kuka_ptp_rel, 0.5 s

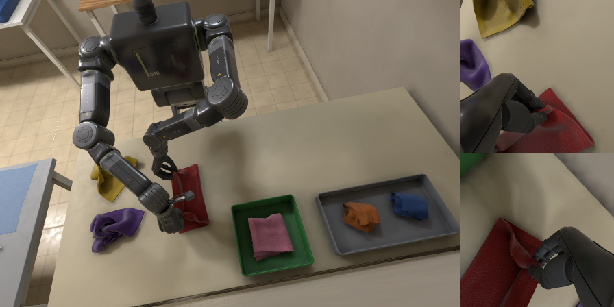R joints 75 7 -84 51 68 -75 43, 566 -37 50, -46 -2 -89, 89 3 -46, 2, tips 15 40 123, 19 57 125, 4 55 125, -12 50 122, -27 52 109. L joints 92 2 -116 99 70 -57 13, 367 -57 50, 22 46 -86, -8 89 45, 0, tips 16 -40 125, 21 -51 126, 2 -48 125, -13 -47 122, -28 -49 109. Torso joints 325. Base. Camera 824 210 910, -50 -2 -87, 14 99 -10

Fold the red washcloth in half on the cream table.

R: PTP_REL {A1 -1.41, A2 -2.16, A3 0.59, A4 -6.58, A5 1.46, A6 0.71, A7 -5.94}
R: GRIP(0.0)
R: SET_middle({middle_x 0.3, middle_y -1.5, middle_z -0.6})
R: SET_ring({ring_x 0.0, ring_y -0.9, ring_z 0.0})
L: PTP_REL {A1 -3.01, A2 -3.34, A3 -0.07, A4 -5.59, A5 1.47, A6 -2.45, A7 -2.25}
